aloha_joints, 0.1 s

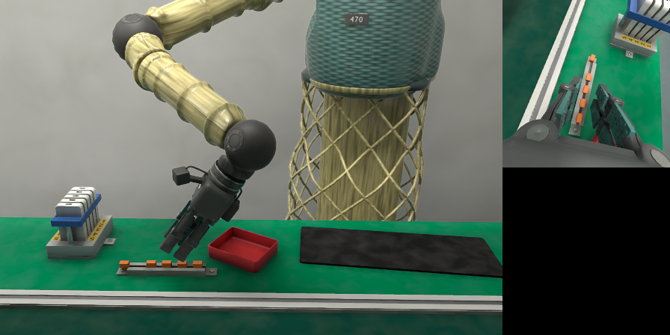R joints 71 30 85 89 48 99 132, 807 -184 820, 20 -54 -82, -93 -36 1, 29. Torso joints 747. Base. Camera 1420 215 1257, -86 -36 -37, -38 92 0
[1.240, 0.525, 1.483, 1.555, 0.830, 1.734, 2.303, 0.26, 0.747, 0.000, 0.000, 0.000]

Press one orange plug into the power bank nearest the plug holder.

[1.237, 0.526, 1.480, 1.552, 0.827, 1.728, 2.304, 0.19, 0.747, 0.000, 0.000, 0.000]
